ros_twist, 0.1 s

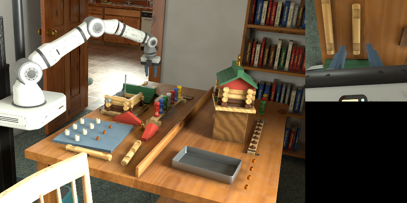R 530 589 114, 2 25 -97, 100 -5 1, 44. Base. Camera 1019 -1492 654, -21 93 -32, 97 24 6

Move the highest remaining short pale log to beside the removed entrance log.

twist: {linear: {x: -0.022, y: -0.187, z: 0.103}, angular: {x: -0.12, y: -0.02, z: 0.61}}
gripper: {position: 0.043}
cmd_vel: {linear: {x: 0.000, y: 0.000}, angular: {z: 0.00}}
